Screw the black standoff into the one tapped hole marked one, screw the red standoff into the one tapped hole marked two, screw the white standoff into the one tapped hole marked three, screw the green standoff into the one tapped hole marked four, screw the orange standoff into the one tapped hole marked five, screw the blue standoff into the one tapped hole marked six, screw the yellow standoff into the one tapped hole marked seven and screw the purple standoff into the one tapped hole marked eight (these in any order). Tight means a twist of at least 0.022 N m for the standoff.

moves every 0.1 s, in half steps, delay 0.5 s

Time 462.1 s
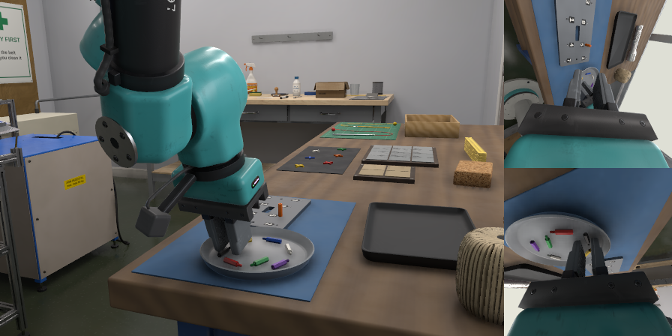C513 R492556379515595529411500546013 L483527410568573493566434464022

hold
hold
R502500499
R502500499500500500486
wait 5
R500490500
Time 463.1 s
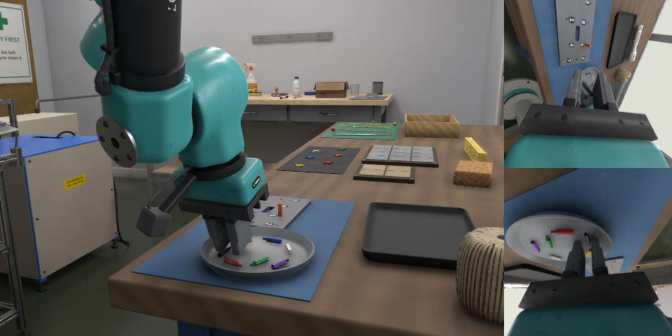C513 R492556378515595529411500546010 L483527410568573493566434464022

R500478500500502500500
R501466502501506504500
R501462504502512510500
R507464506503524520500
R511474511504534528500
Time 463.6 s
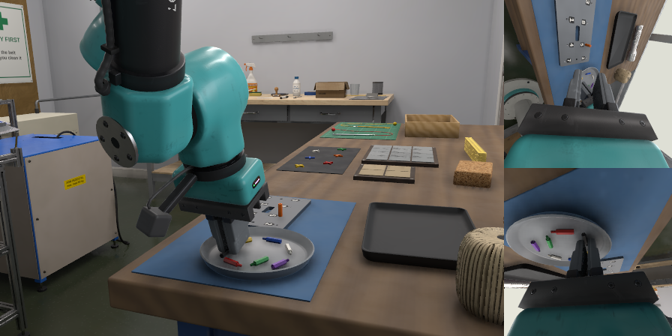C513 R492556378515595529411500546005 L483527410568573493566434464022

R514486514505542535500
R514494514504544537500
R514498514501548540500
R517498515496554546500
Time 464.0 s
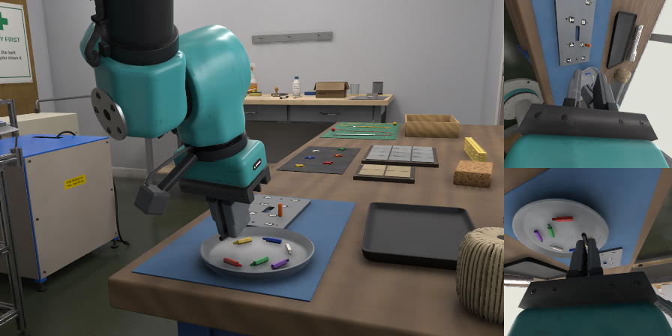C513 R492549379513595529414496551005 L483527410568573493566434464022

R517498517493556550500
R517498517490558553500
R520498518485562557500
R522496519480562559500
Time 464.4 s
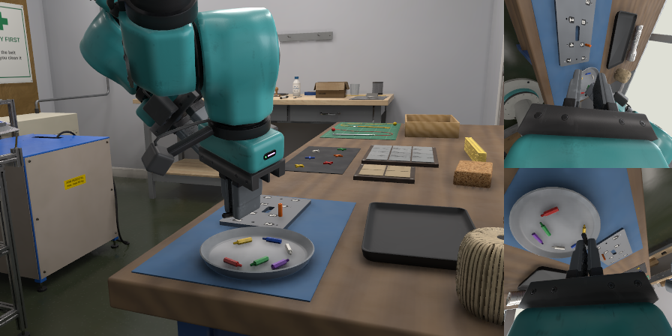C513 R495545381498595531436475573005 L483527410568573493566434464022

R520496518475558557500 L502500499
R520496518472556556500 L510502494
R519496516469552553500 L522506485
R518498512470542546500 L536510477
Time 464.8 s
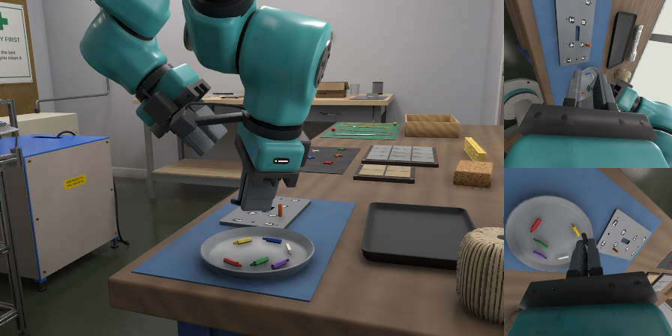C513 R498545384480593532476464590005 L483527410568573493566434464022

R515498511475532535500 L549514471
R510498509483520524500 L552514467
R504498505491512514500 L548514469
R503500501 L537510475
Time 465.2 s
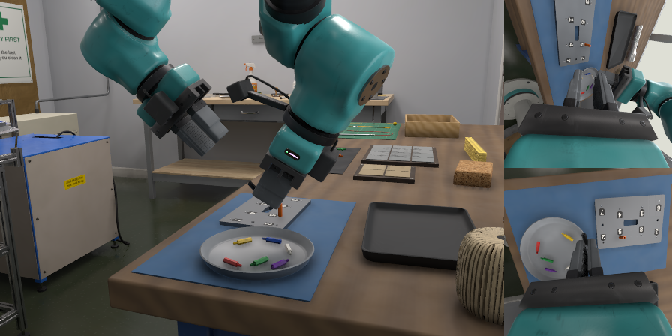C513 R503544389454583532538486591005 L484528410568573493566434464022

L526506484
L512504493
hold
L500498500
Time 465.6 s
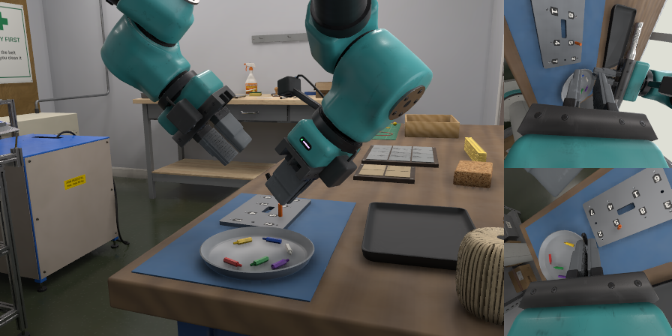C513 R506543391441575531559514579005 L492530405568573493567434464022

hold
hold
hold
hold
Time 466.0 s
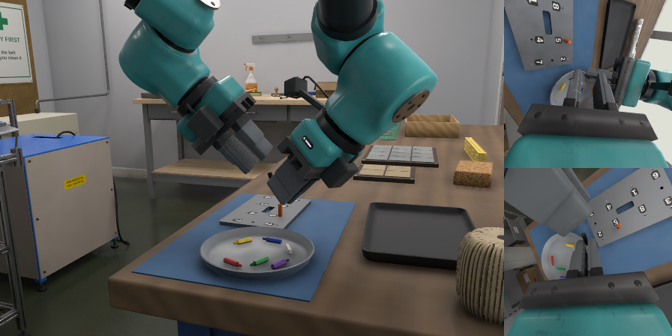C513 R507543392439573531561519577005 L500532400568573493567434464022

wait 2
L502502499500500500497
L504504500
L506508500502500499500
L509510501
L511512500
L510512498
L512512498
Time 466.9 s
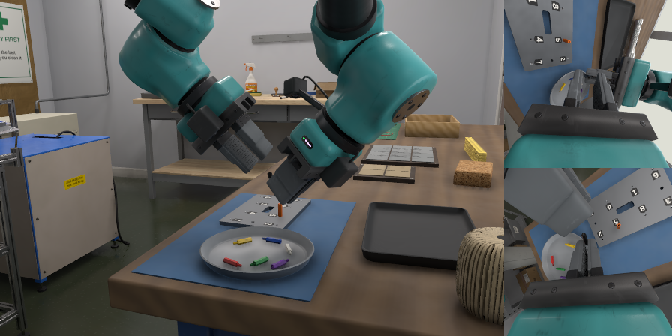C513 R507543391439573531561519577005 L500532400568573493566434464019

L510510498
L508508499
L504504500
L502502499
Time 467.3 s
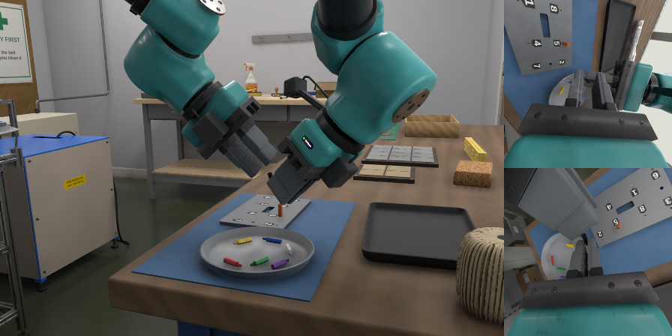C513 R507543392439573531561519577005 L502534400568573494566434464019

hold
L500500500499500498481
hold
hold
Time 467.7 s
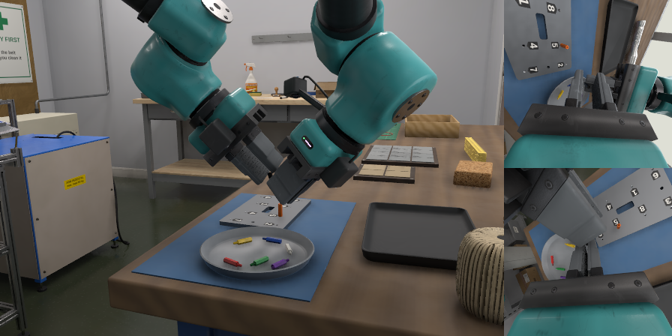C513 R507543392439573531561519577005 L504536400568573494566434464019

L500502500
hold
hold
hold
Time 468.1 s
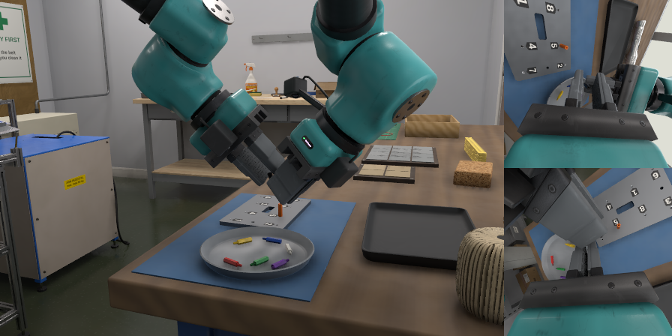C513 R507543391439573531561519577005 L504536400569572493566434464018

hold
R500498500501500502510
R500498500501500502509
hold
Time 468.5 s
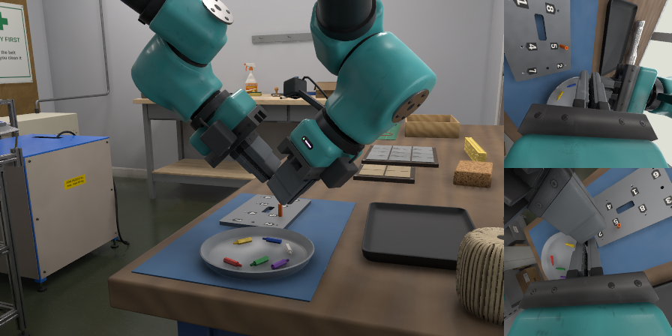C513 R507544391440574530561519577005 L504536400569572493566434464004

hold
R503500497
R508500493
R527488475 L500500504505504502500
R550468446 L499500515514512503500
R552462441 L499502530528528506500
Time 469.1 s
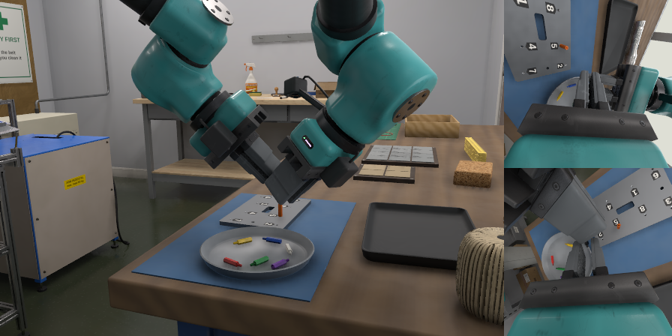C513 R507543391439573531561519577014 L504537400569572493566434464004

R531474464 L495504549544544509500
R512490487493506503500 L494506562554556511500
R503498497482520509500 L494508569559564514500
R500502500468538517500 L496516568558564516500
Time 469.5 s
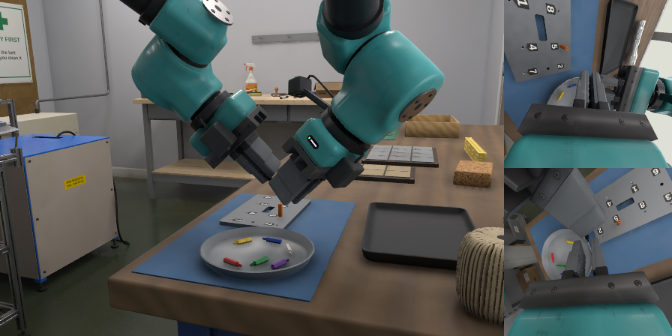C513 R509542389439573531561519577014 L504537400568573494566435462004

R500500500455554524500 L494522562551562517500
R500500500450560526500 L494528552542554514500
R500500500452558525500 L497528536527534509500
R500500500462544519500 L499528520515518505500
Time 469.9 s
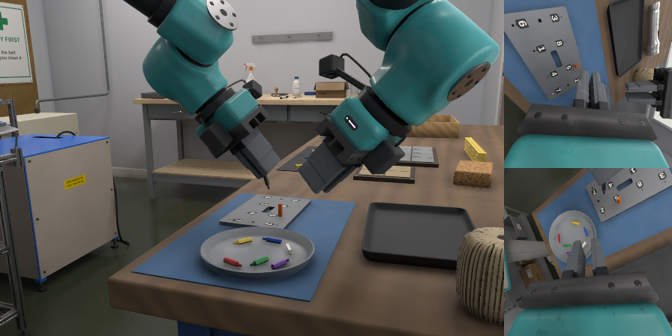C513 R517537380439573531563521575014 L503537410562578496552455427004

R500500500480522510500 L500524506
R500500500493508503500 L500520500
hold
L500502500
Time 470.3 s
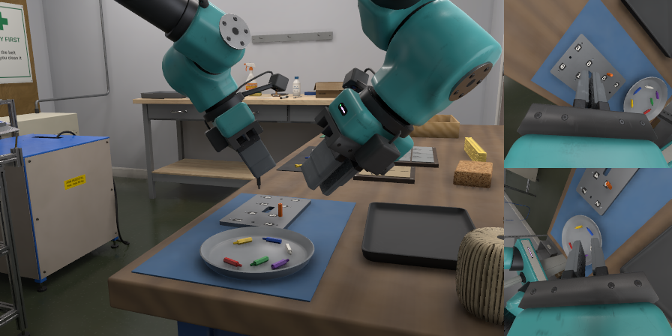C513 R517537380439573531577546544014 L502541422552585501518490402004

hold
hold
hold
hold
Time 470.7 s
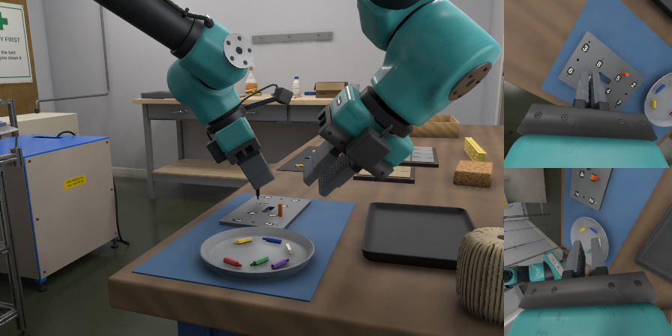C513 R517537380439573531578561510014 L502547426550587503506500400004

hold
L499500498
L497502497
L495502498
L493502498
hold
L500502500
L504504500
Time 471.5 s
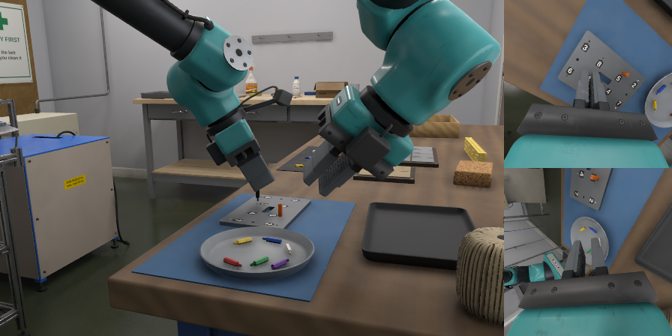C513 R517537380439573531579561510014 L502547426550587503506500400004

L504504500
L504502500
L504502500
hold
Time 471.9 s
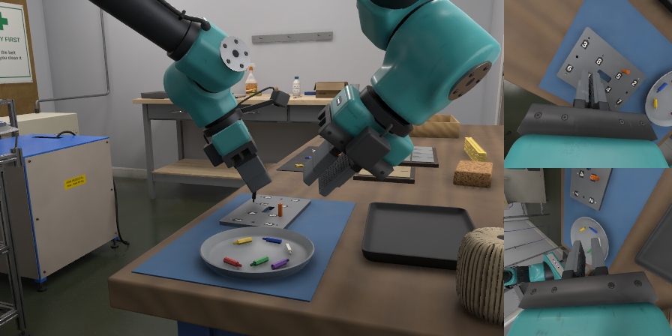C513 R517537380439573531579561510014 L501548425550587503506500400004

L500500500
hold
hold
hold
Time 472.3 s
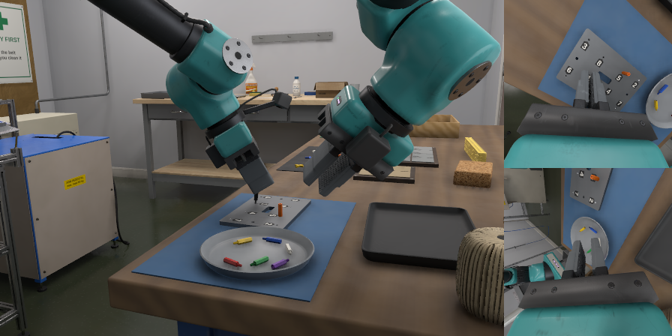C513 R517537380439573531579561510014 L501548426550587503506500400004

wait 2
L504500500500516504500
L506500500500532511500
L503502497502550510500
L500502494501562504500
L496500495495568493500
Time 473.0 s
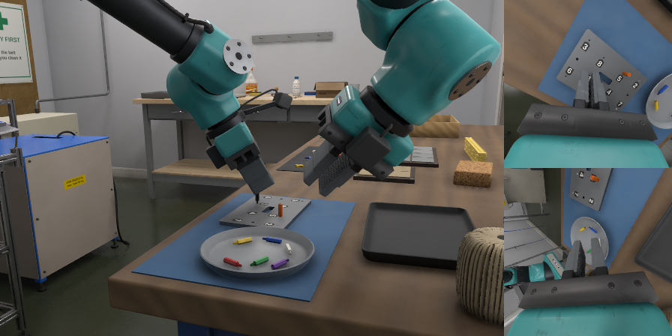C513 R517537380439573531579561510014 L502549426550587503506500400004

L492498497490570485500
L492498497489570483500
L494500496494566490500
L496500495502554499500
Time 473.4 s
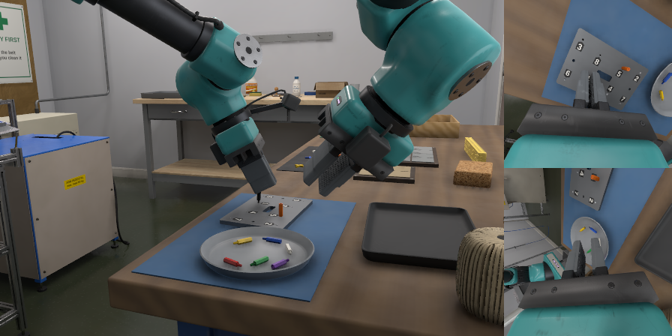C513 R517537380439573531579561510014 L502549425545589495489500401004

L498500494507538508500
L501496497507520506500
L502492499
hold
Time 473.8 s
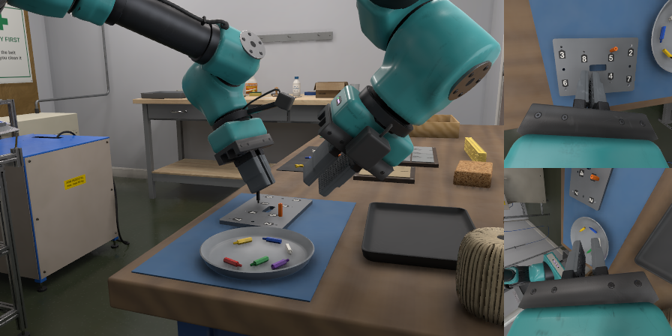C513 R517537380439573531579561510014 L501548424541585466437499423004

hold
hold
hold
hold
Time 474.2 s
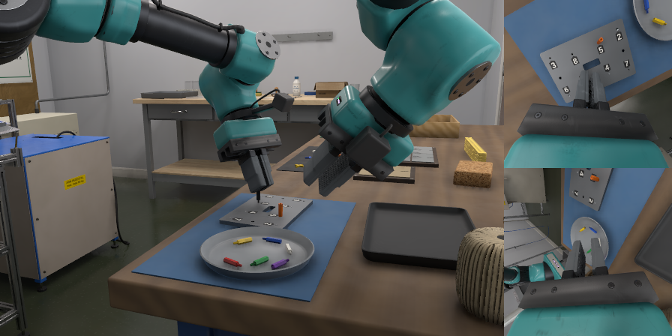C513 R517537380439573531579561510014 L501548423528586458417500444004

L500502500
L500506500500500500510
L498506501500500500508
hold
L500500500
L502500499500498500500
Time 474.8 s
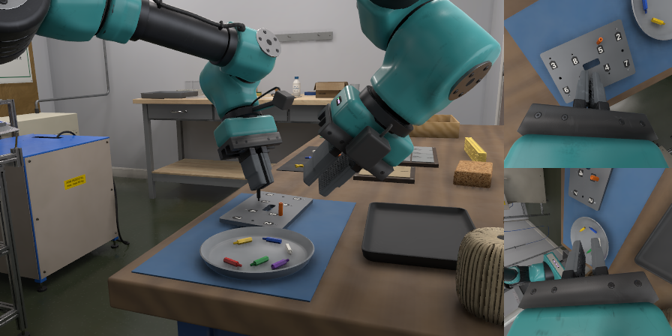C513 R517537380439573531579561510014 L501548423527587458416500445004

L502500499500484500500
L503500501501464502500
L502500506504436505500
L503502507508416510500
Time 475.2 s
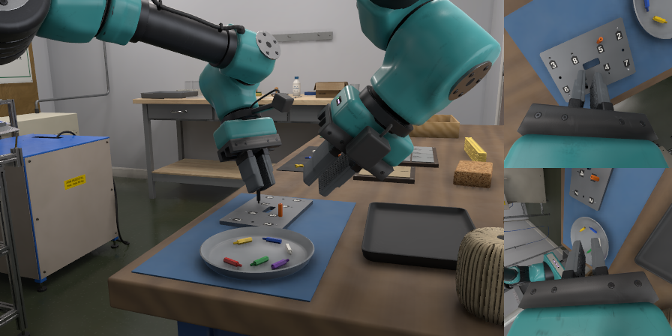C513 R517537380439573531579561510014 L500548423527587458416500445012

L501502508510418515500
L500504506510432520500
L500504504507436523500
L497504503503434525500
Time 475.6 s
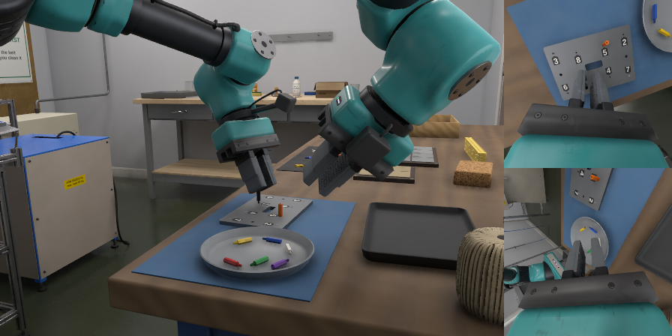C513 R517537380439573531579561510014 L501548423532587462425499434012

L497504503501434525500
L495506504498432529500
L496506501493422531500
L494506500488412530500
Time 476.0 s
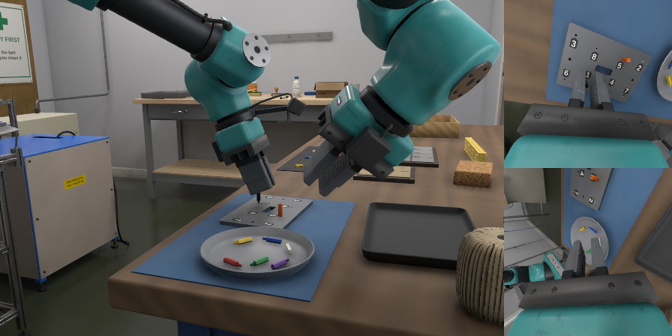C513 R517537380439573531579561510014 L501549425535593492479499402012

L494504500489408521500
L497504499490404512500
L500500500494404507500
L500500500499402503500
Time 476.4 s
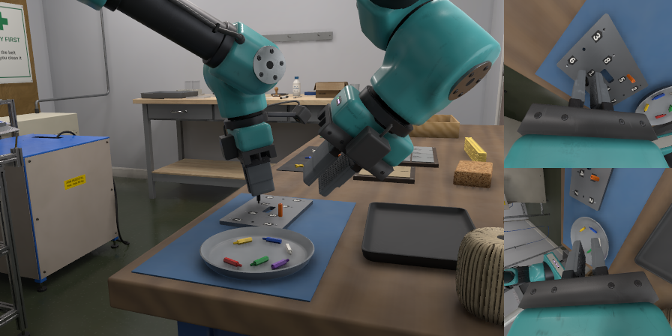C513 R517537380439573531579561510014 L500550426516599504531499405012

L500500500500404500500
L500500500500402500500
L500502500500402500500
L500500500502404499500
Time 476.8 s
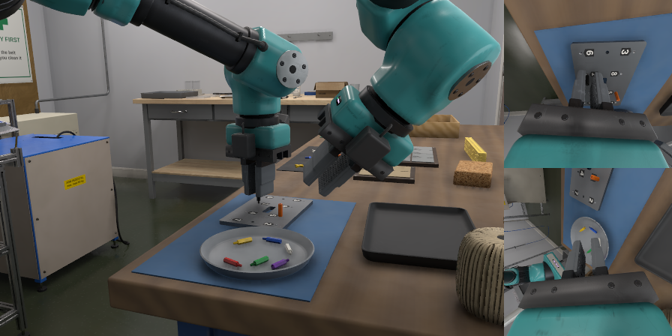C513 R517537380439573531579561510014 L499551426501600501580500440012

L500500500502404499500
L500500500500404500500
L500500500500404500500
L500500500500404500500
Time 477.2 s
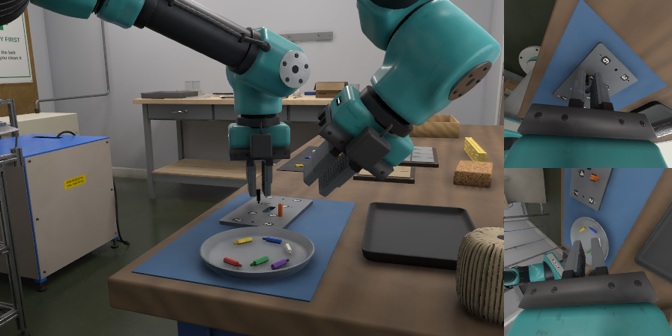C513 R517537380439573531579561510014 L499551426500600500599500510012

L500500500500402500500
L500500500500408500500
L500500500500428500500
L500500500500450500500
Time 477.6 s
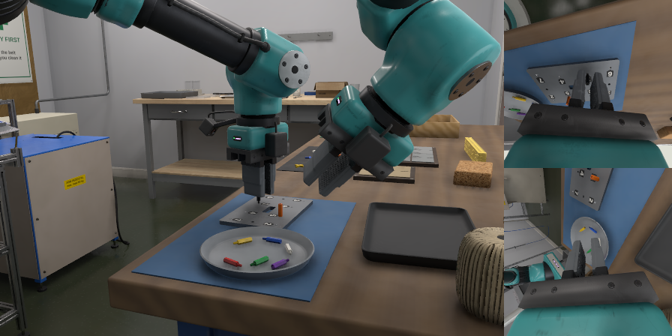C513 R517537380439573531579561510014 L499551426500600500567500574012

L500500500500474500500
hold
hold
hold
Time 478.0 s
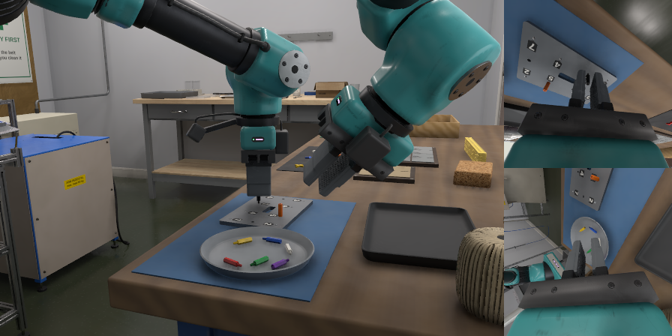C513 R517537380439573531579561510014 L499551426500600500494500600012

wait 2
L500500500500504500496
L498500501500520500500
L498500501500540500497
L500500500500568500497
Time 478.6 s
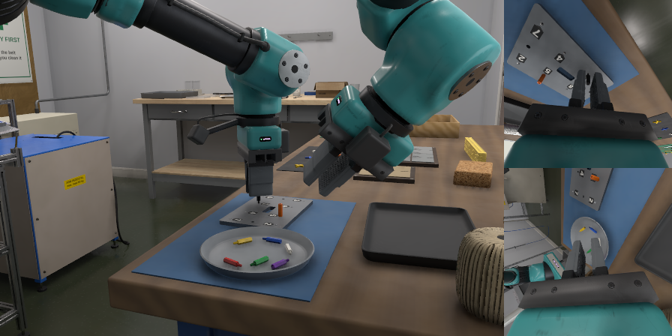C513 R517537380439573531579561510014 L499551426500600500478500597012

L500500500500592500500
L500500500500602500500
L500500500500604500500
L501500502500606500504
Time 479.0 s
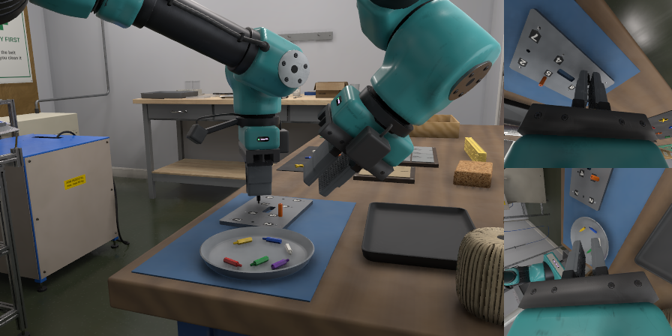C513 R517537380439573531579561510014 L499551426500600500484500599006

L501500502500606500500
L500500500500606500500
L500500500500602500500
L500500500498604501500
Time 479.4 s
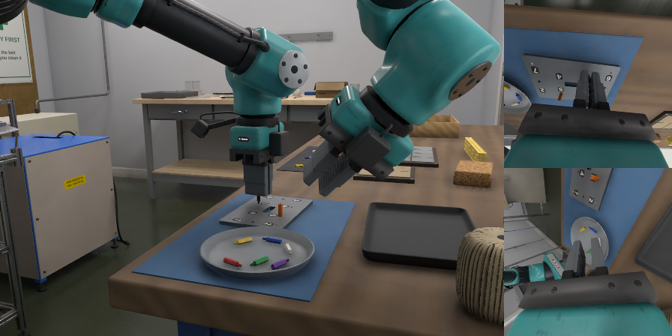C513 R517537380439573531579561510014 L499551426500600500554500584004

L500500500498606501500
L500500500500604500500
L500500500500604500500
L500500500500606500500
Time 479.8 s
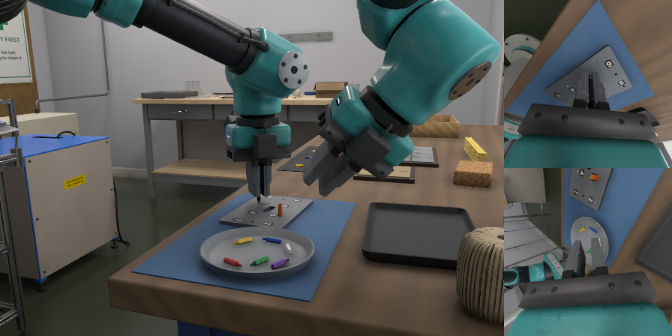C513 R517537380439573531579561510014 L499551426500600501596500529004

L500500500500606500500
L500500500500606500500
L500500500498604501500
L502500499498606501500
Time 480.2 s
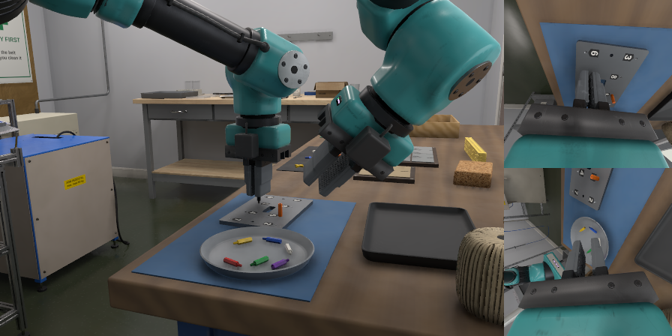C513 R517537380439573531579561510014 L499551426500600500583500444004

L502500499500604500500
L500500500499604498500
L500500500499606498500
L500500500500604500500
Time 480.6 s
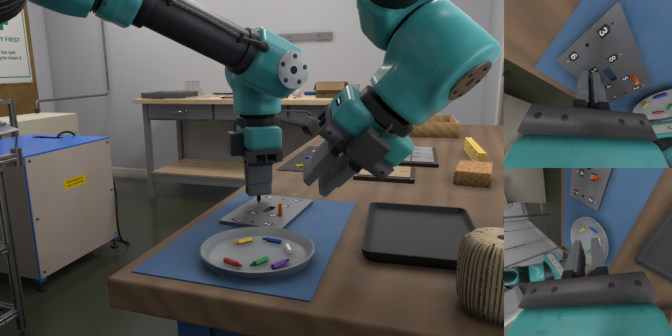C513 R517537380439573531579561510014 L499551426500600500517500401004

L500500500500606500500
L500500500500604500500
L500500500500604500500
L500500500500604500500
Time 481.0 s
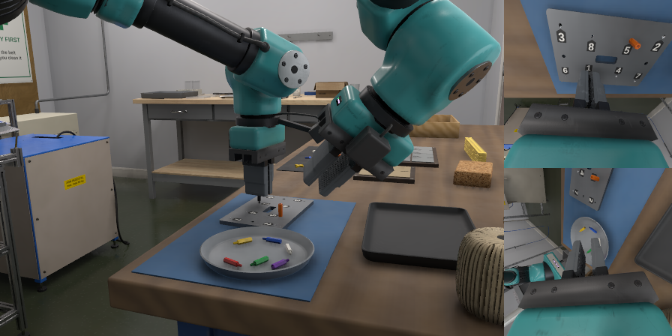C513 R517537380439573531579561510014 L499551426500600500442500419004

L500500500500606500500
L500500500500606500500
L500500500500588500500
L500500500500562500500
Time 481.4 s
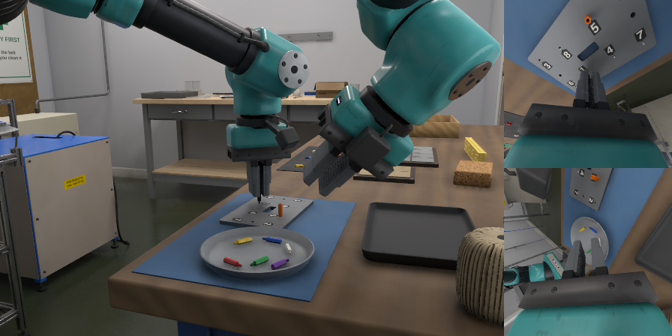C513 R517537380439573531579561510014 L499551426500600500401500485004

L500500500500536500500
L500500500500514500500
hold
hold
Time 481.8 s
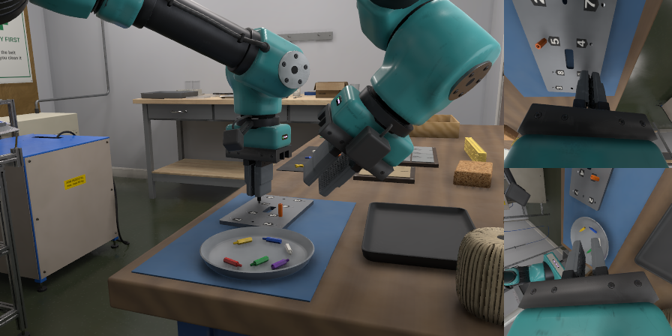C513 R517537380439573531579561510014 L499551426500600500415500552004

L500500500500480500510
L500500500500458500508
L500500500500430500500
L500500500500406500500
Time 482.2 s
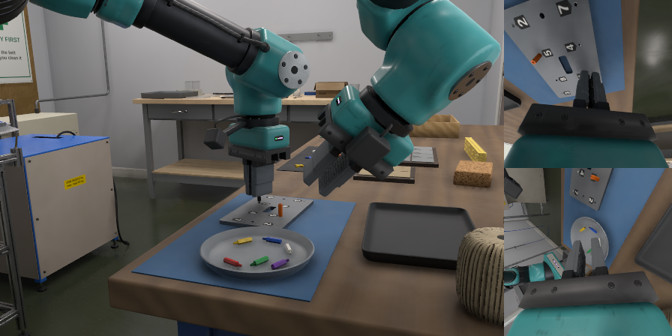C513 R517537380439573531579561510014 L499551426500600500435500576004

L500500500500398500500
L500500500500396500500
L500500500500396500500
L500500500500394500500
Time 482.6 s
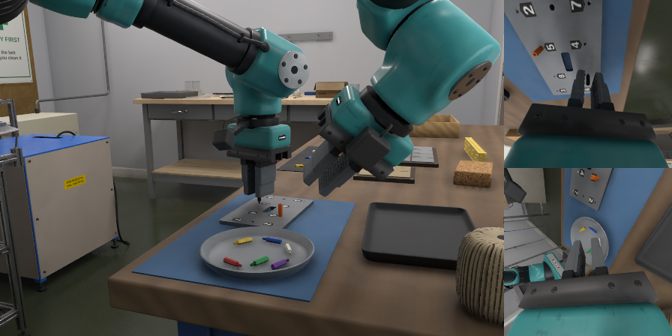C513 R517537380439573531579561510014 L499551426500600500424500565014

L500500500500396500500
L500500500500396500500
L500500500500396500500
L500500500500394500500
